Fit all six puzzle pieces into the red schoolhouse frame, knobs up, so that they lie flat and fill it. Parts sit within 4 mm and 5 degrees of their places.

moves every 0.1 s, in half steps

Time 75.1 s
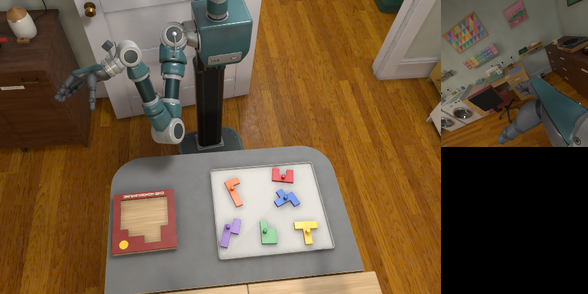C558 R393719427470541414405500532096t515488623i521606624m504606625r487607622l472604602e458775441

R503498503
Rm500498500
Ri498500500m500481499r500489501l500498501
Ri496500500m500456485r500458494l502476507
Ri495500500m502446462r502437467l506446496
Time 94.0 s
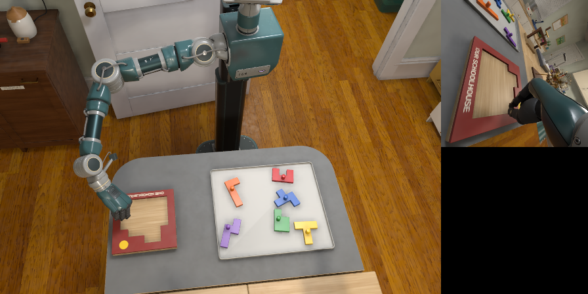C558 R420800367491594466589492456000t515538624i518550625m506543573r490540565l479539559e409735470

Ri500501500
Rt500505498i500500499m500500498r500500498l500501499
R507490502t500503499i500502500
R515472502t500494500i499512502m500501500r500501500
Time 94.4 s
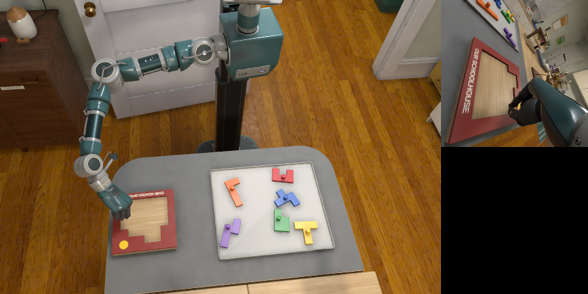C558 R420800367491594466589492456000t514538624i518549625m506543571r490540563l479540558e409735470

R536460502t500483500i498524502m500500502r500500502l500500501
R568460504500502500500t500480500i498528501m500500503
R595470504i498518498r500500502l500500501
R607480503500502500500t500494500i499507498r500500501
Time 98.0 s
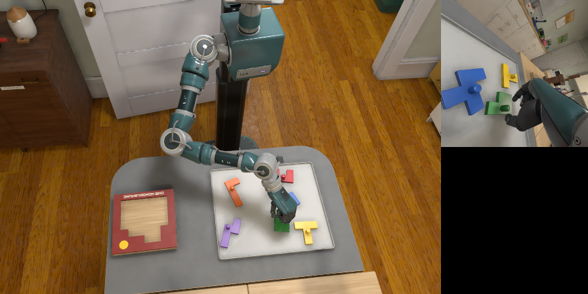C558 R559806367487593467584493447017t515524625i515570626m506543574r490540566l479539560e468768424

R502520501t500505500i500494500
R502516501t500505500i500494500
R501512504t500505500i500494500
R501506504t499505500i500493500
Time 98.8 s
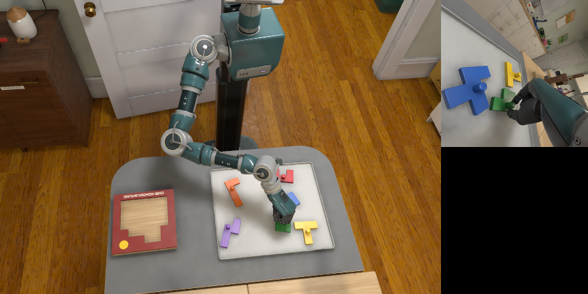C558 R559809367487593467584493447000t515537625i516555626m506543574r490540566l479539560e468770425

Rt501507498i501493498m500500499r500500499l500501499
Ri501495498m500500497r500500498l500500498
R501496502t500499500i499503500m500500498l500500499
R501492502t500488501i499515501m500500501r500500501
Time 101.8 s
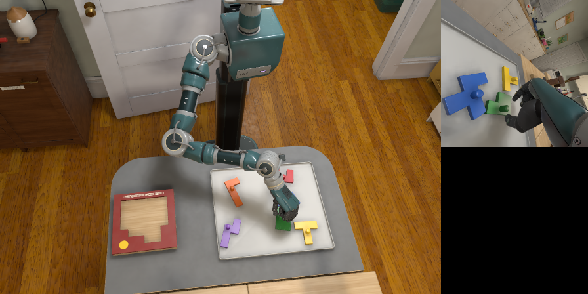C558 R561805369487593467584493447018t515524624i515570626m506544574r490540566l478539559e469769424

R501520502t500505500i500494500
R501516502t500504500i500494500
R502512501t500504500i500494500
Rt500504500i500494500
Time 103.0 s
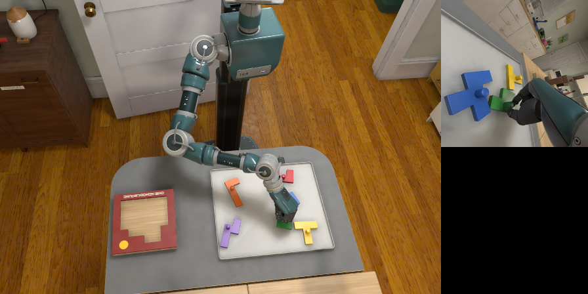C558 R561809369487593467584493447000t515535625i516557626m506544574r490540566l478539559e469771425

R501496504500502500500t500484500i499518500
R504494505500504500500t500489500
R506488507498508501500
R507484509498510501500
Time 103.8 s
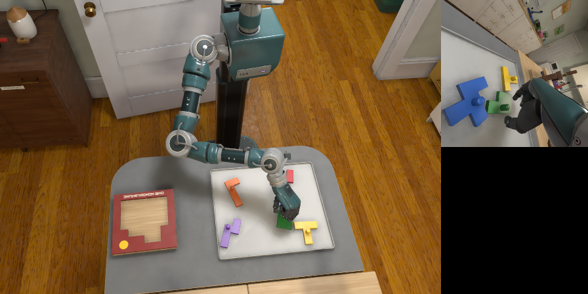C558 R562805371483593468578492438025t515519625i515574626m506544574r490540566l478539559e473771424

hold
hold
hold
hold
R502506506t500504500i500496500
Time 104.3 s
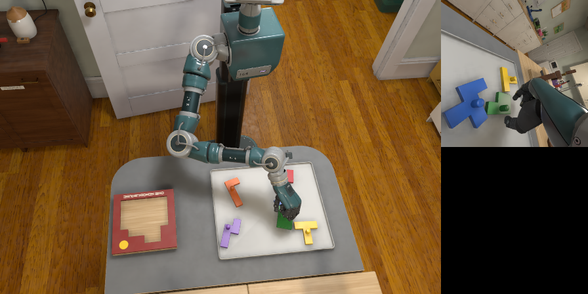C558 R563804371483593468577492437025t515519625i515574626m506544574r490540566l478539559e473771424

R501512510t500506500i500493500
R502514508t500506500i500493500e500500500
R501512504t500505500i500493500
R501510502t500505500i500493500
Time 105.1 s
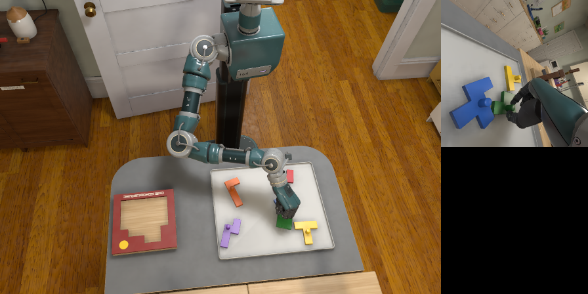C558 R563808372483593469577493436005t515531625i516559627m506544574r490540566l478539559e473772424

Rt500503499i500495498
Rt500505498i501493497m500500498r500500498l501500498
Rm500500497r500500497
R501496502i501495498m500500497r500500497l501500497
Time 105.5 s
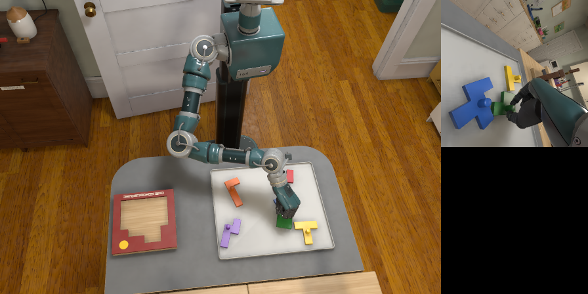C558 R563808372483593469577493436004t515531625i516557626m506544572r490540564l479539558e473772424

R501478502m500500497r500500497
R499458502
R484438502499498502500m500500498r500501498l500501499
R463428502501496502500
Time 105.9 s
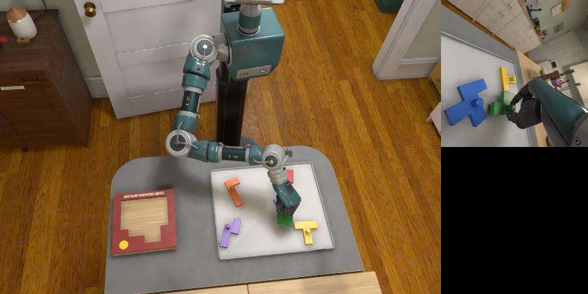C558 R561800372483593468577493437004t515531624i516557626m506544569r490540561l479539556e472769423

R432440502500494500500
R409458501500494500500
R394478501500494500500
R394490501502494499500e399468539
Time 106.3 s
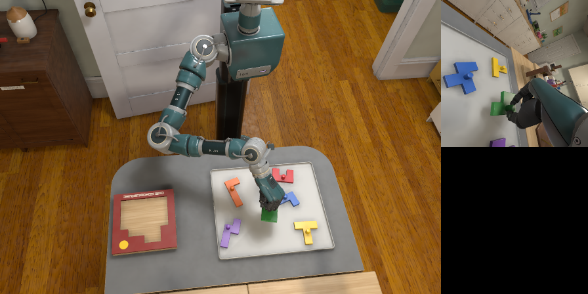C558 R543791372484593467580492440004t515531624i516557626m506544569r490541561l479540555e455764427

R394496501502494501500e401468547
R394498501501492502500
R394500501500492500500
R392500501502492499500
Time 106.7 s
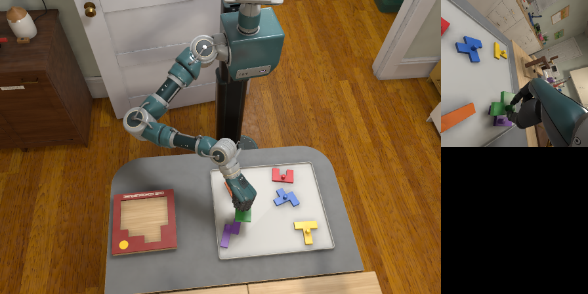C558 R523790371485593466583493444004t515531624i516557626m506544569r490541561l479540555e434757438

R392500501502492499500
R392500501500492500500
R394500501500494500500
R394500501502494499500
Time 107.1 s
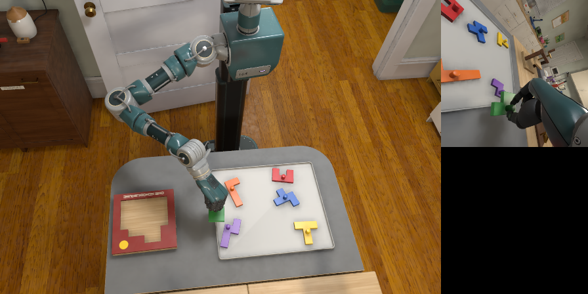C558 R500790371488593465586492449004t515531624i516557626m506544569r490541561l479540555e420748452

R394500501502492499500
R392498499500492500500
R392500501500492500500
R394500501500492500500t501505499i500495499
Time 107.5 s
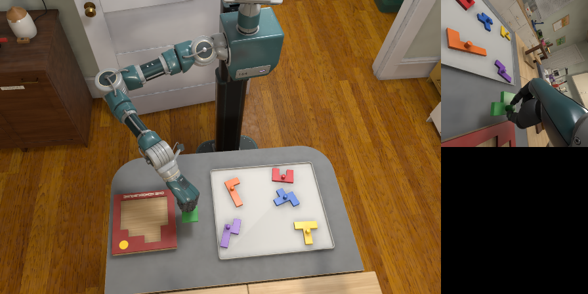C558 R476790370490593465588492453004t515531624i516557626m506544569r490541561l479540555e412738464

R394500501502492499500
R394498501502492499500
R396498500500492500500
R396500500500492500500
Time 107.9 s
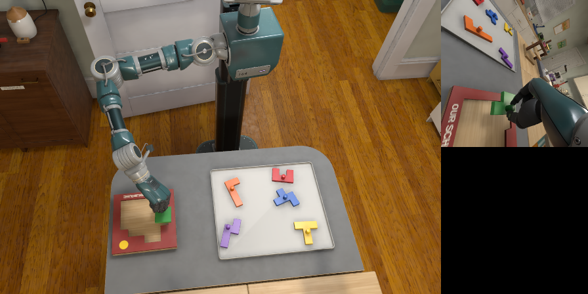C558 R450790369492593465591492459004t515531624i516557626m506544569r490541561l479540555e409732471

R394502501500492500500
R396506500500494500500
R409516501500494500500
R425526500500494500500
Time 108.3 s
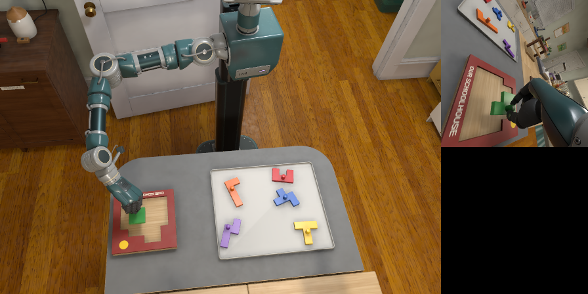C558 R430791369493593464592492462004t515531624i516557626m506544569r490541561l479540555e408731472

R457534502
R486534502
R501522502
hold
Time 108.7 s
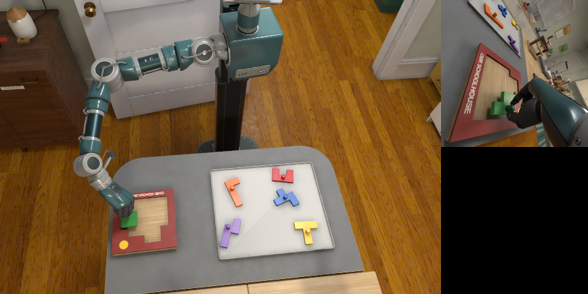C558 R422799369494593465593492464004t515531624i516557626m506544569r490541561l479540555e409734470

hold
R503498503
R501498504498500501500
R497502503496502501500
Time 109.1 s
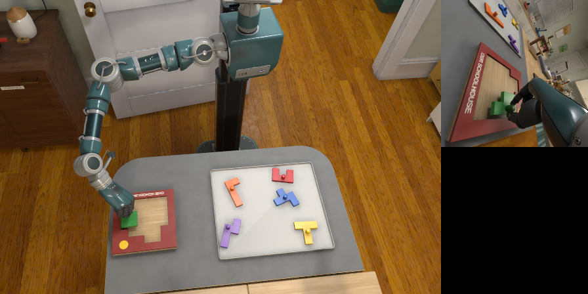C558 R422799369494593464593492464004t515531624i516557626m506544569r490541561l479540555e409734470

R491506505495504504500
R495508504
R501508504498500501500
R502510501
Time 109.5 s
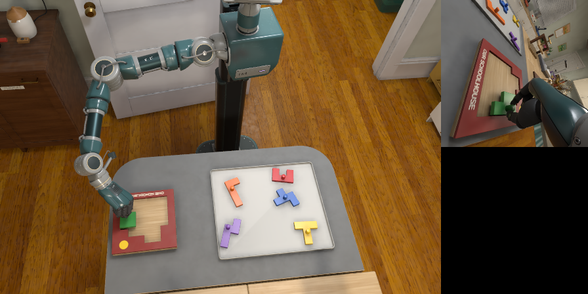C558 R420801369492592462593493463004t515531624i516557626m506544569r490541561l479540555e409733471

R502512501
R501510502
R500508500
hold
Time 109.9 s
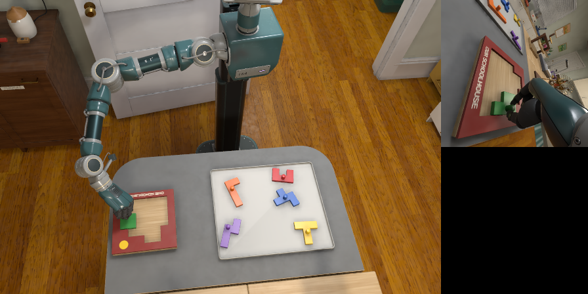C558 R420804368492592462593493463004t515531624i516557626m506544569r490541561l479540555e409735470

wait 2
Rt501504499i501496499
Rt500501500i500499500
Rt500499500i500501500
R501496504t500499500i500501500
Rt500498500i500502500
R502492501t500497500i499503500
R503474503t500495500i499507500m500500501r500500501l500500501
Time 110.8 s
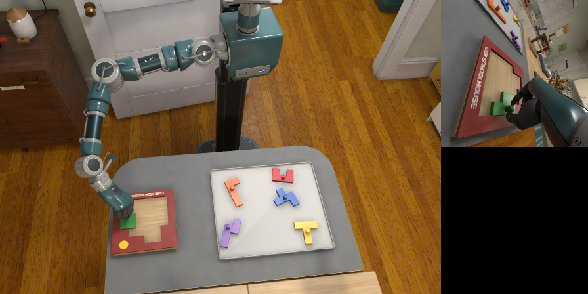C558 R420803368492592462593493463009t515528625i515560626m506544569r490541561l479540555e409735470

R508456506500498500500t500490500i499512499m500500502r500500502l500500502
R537452514500494500500t500490500i500513499m500499503
R573460523502488499500t500494500m500499503r500500502l500500502
R594472532502484499500t500499500m500500502r500500502
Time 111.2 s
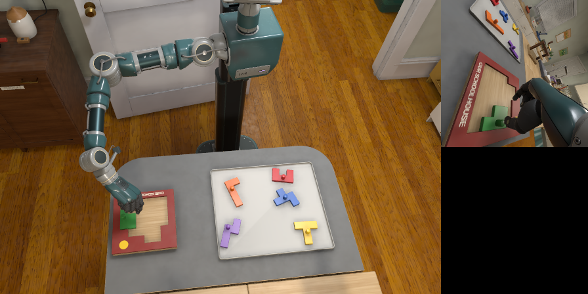C558 R430794372495592462595493469025t515518625i515574625m506543572r490541564l478540558e408730473

R601484534502484499500m500501502r500500502
R603492535502482499500l500500501
R605496535502482499500r500499501
R605498535502480499500m500500501r500499501
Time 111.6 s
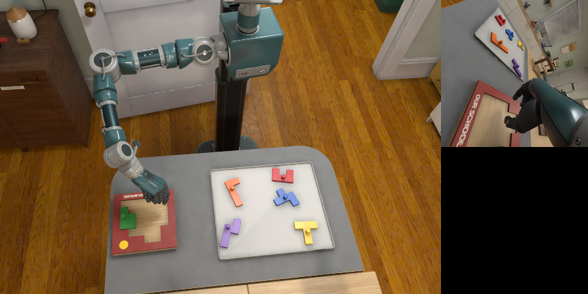C558 R452792379499593463598493481025t515519625i515575625m506544574r490540565l478540559e408729474

R605498535501480498500l501499501
R607498534501480498500
R605498535502480499500
R605498533502478499500
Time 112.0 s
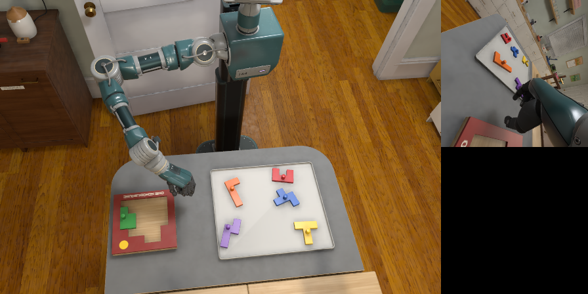C558 R475792386505593465600493496025t515519625i515575625m506544574r490540566l479539560e409733471

R605498533502480499500e514532463
R605500533502480501500e516530460
R605500535502480499500e522534454
R605504535502482499500
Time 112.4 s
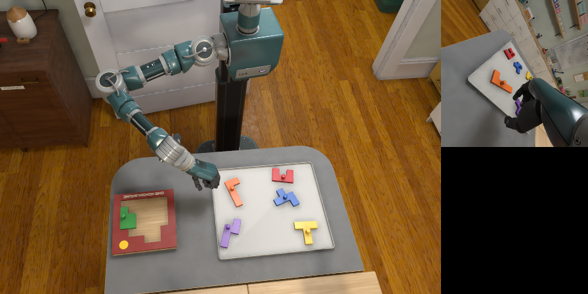C558 R498793393511594468599492511025t515519625i515575625m506544574r490540566l479539560e413740462

R603508533502484499500
R594520530502484499500
R580530525502486499500
R551536519502490499500
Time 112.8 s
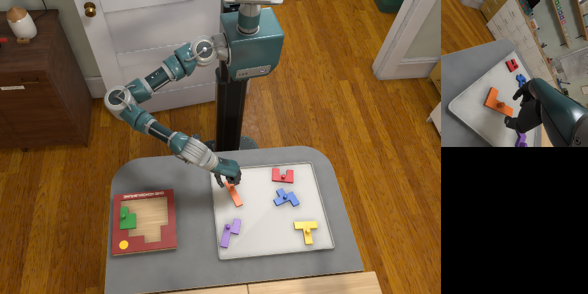C558 R515797398514595470598492520025t515519625i515575625m506544574r490540566l479539560e420750452

R526534511500494500500
R508522506
hold
R501500502
hold
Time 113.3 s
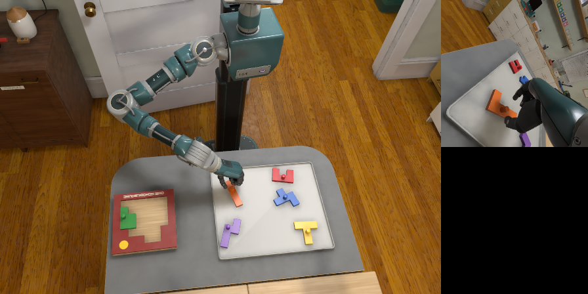C558 R518802399514595471597492523025t515519625i515575625m506544574r490540566l479539560e422752451

R502500501t500504500i500498500
R502508499t500506500i500496500
R501516498498502501500t500506500i500496500
R501518498t500505500i500496500
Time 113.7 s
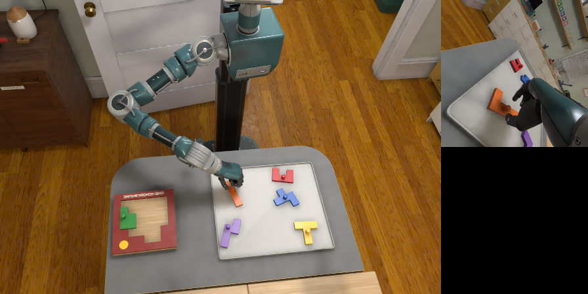C558 R518804398514594470597492522018t515524625i515571625m506544574r490540566l479539560e422753451

R502516499t500505500i500496500
R501514502t500505500i500496500
R501512504t500505500i500495500
Rt500505500i500495500
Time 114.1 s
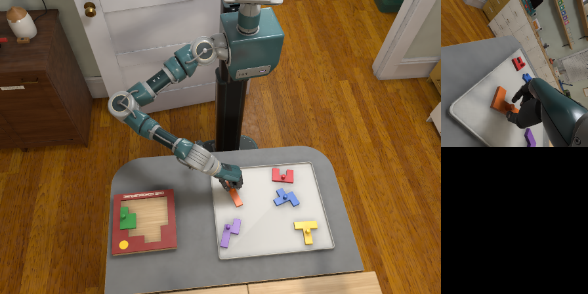C558 R518807398514594470597493522009t515531625i516566625m506544574r490540566l479539560e422754451

Rt500505500i500495500
Rt500505500i500495500
Rt500505500i500495500
Rt500502499i500498499
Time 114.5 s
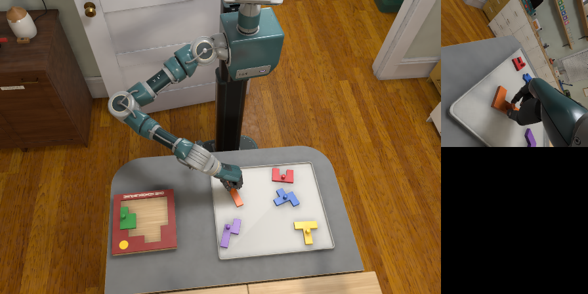C558 R518807398514594470597492522003t515535625i515562626m506544574r490540566l479539560e422754451

Rt500505498i500496498m500500498r500501499l500500499
R502496501m500500497r500500497l500500498
R502478501t500506498i501495499m500500497l500500497
R501458502500502500500t500505499m500500497r500500497
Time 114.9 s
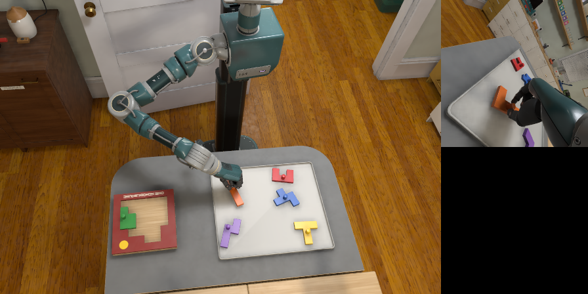C558 R518804398514594470597492522002t515536624i515562625m506544571r490540563l479539557e422754451

R492444502500514500500
R481442499500528500500m500500498l500501498
R466452497500538500500m500500498r499501499
R455464494500540500500
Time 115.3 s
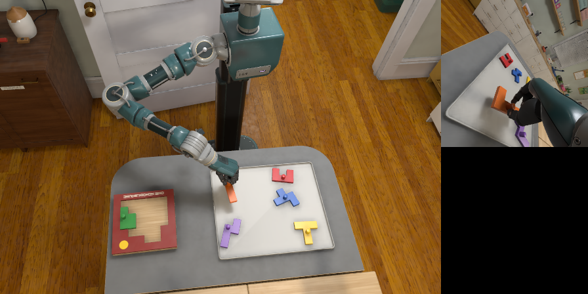C558 R512794397508594468600492501002t515535625i516561625m507544569r490541561l478540555e418748454

R450476493500540500500
R450484493500540500500
R450490493498540501500
R450492493499540502500
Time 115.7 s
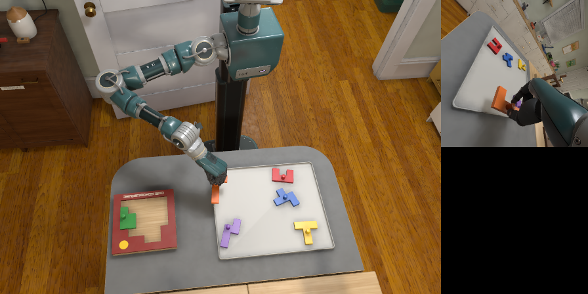C558 R502791395499594467597492476002t515535625i516561625m507544568r490541561l478540555e412740463

R452494493501540502500
R452496493500540500500
R452498493500538500500
R452498493500540500500
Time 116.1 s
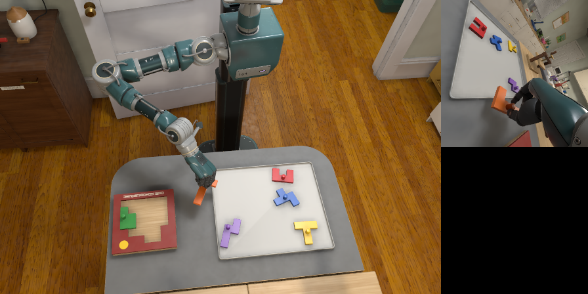C558 R489790393489595470584492446002t515535625i516561625m507544568r490541561l478540555e410735469

R454498492500540500500
R455498494498540501500
R454498492498540501500
R452498493500540500500
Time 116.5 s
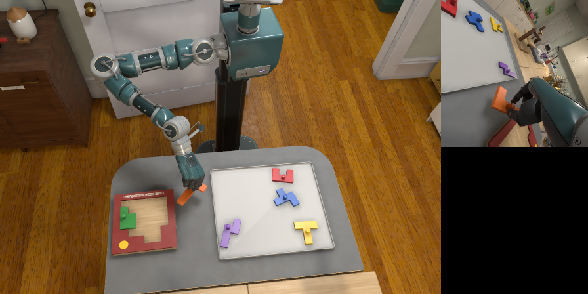C558 R479790391481595474565492424002t515535625i516561625m507544568r490541561l478540555e408732472

R452500493500540500500
R452500493501540502500
R450500491501538502500
R450498491498538501500t501506499r500500499
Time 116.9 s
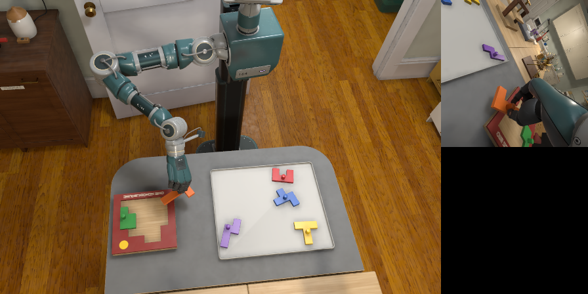C558 R468790389475595481540493409002t515535625i516561625m507544568r490541561l478540555e408730473

R448500492498540501500
R448502492500540500500
R445504490501540502500
R445506490501538502500
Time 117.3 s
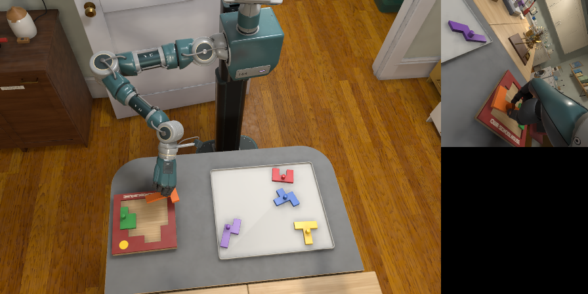C558 R455791387470595489512493401002t515536625i516562626m507544568r490541560l478540555e408730474

R448514492500536500500
R454522492498532501500
R472532495498520501500
R492534500501508502500
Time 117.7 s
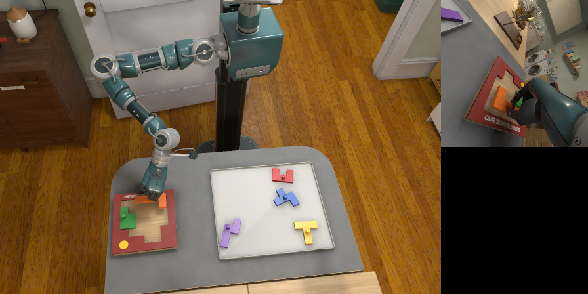C558 R447797385469595495493492401002t515536625i516562626m507544568r490541560l478540555e408732472

R501524504501502502500
hold
hold
hold
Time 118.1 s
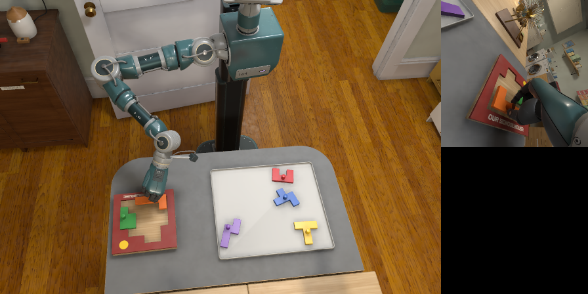C558 R447799386468595495493493401002t515536625i516562626m507544568r490541560l478540555e409733471

R502498501
hold
R501502502501500498500
R499504502503500497500
R499508502504500499500
R501510504
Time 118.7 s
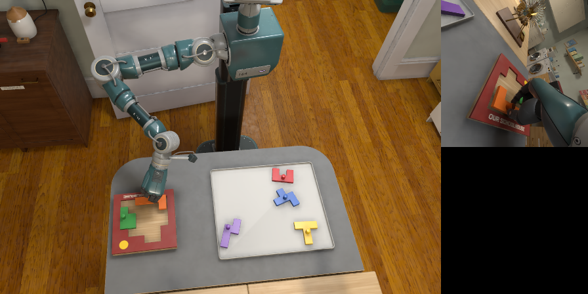C558 R447800386470595497493495400002t515536625i516562626m507544568r490541560l478540555e409733471

R503512503
R503510503
R505510505
R506508507
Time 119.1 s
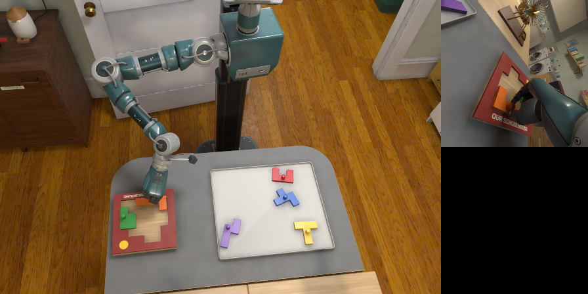C558 R447803386470595497493495400002t515536625i516562626m507544568r490541560l478540555e409734471

R504504505
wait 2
Rt501503499i500497499
Rt500499500i500499500
R502496501i500501500
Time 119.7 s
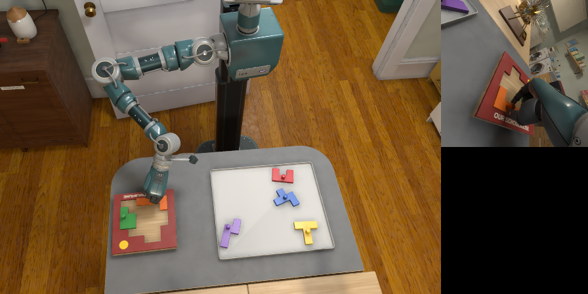C558 R447804386470595497493495400003t515535625i516562626m507544568r490541560l478540555e409734471

Rt500499500i500502500
Rt500498500i500503500
R501494504t500497500i500503500
R501478504t500490500i500508500m500500502r500500502l500500502
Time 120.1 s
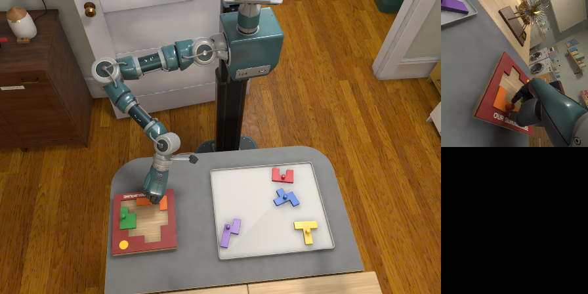C558 R447803386470595497493495400007t515532625i516565626m507544568r490541560l478540555e409734471

R506462500t500486499i499512500m500499503
R532454489t500489499i499509500m500499504r500500502
R561456479i500503500m500500504r500500502l500500502
R583470470501498502500r500500502e531550433
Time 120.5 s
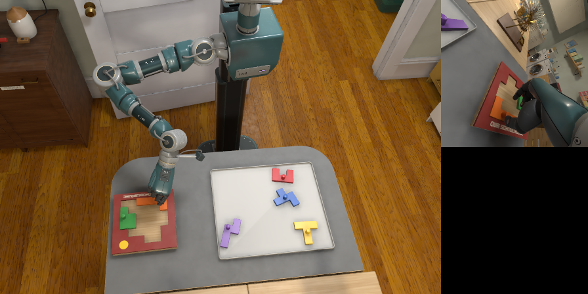C558 R456794383470595497493495400025t515519624i515575626m507543573r490541564l478540558e410737467

R594482465r500500502
R597490462499498502500r500500502l501500501
R598496464499498502500
R596496465499498504500
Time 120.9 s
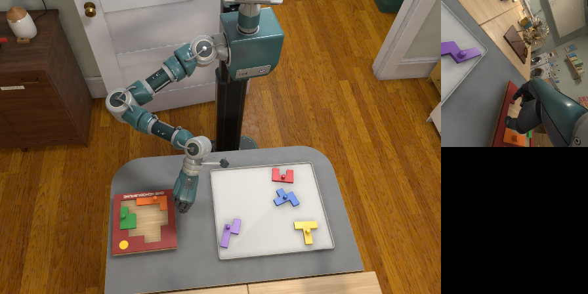C558 R473792376469595497494495400025t515519624i515575626m507544574r490541566l478540559e422750450

R597498467l500499501
R597500467497498503500
R598500464e580526436
R596504465499498502500e583518439
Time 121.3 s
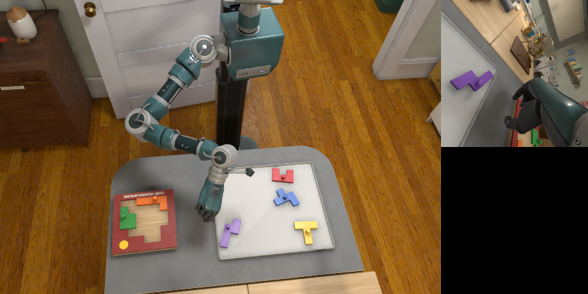C558 R496793367467594496495494400025t515519624i515575626m507544574r490541566l478539560e439758435

R594510465499498502500
R583522470
R568530477498498501500
R542534486
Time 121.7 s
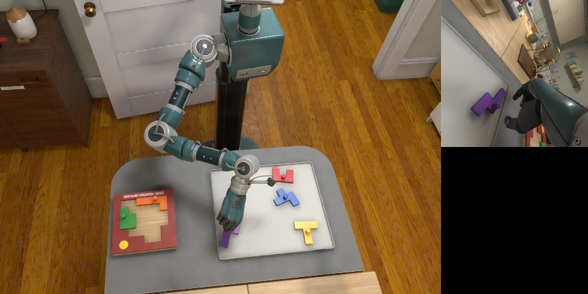C558 R513798361465594495497494400025t515519624i515575626m507544574r490541566l478539560e455762426

R520532497
R504520501
hold
R501500502
hold
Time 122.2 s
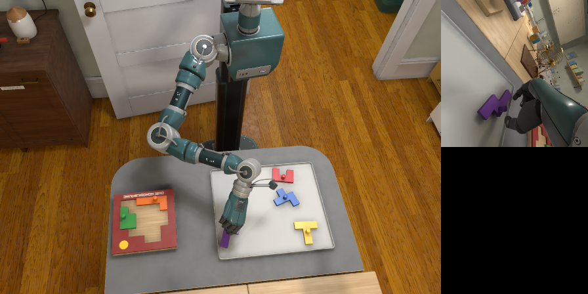C558 R514802360466594495497494400025t515519624i515575626m507544574r490541566l478539560e457764426

Rt500503500i500496500
R501508504t500505500i500494500
R501518504i500494500
R501522504t500504500i500494500
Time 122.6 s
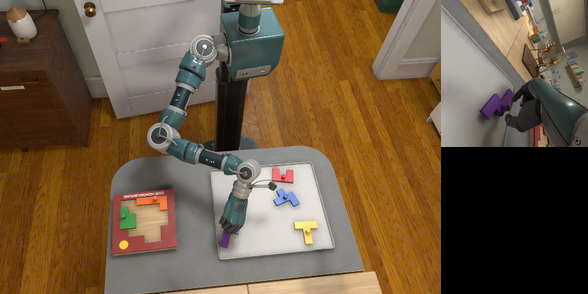C558 R514804361466594495497494400019t515523624i516569626m507544574r490541566l478539560e457765426

R501520504t500504500i500494500
R501518504t500504500i500494500
R502514501t500504500i500493500
R502506501t500504500i501493500
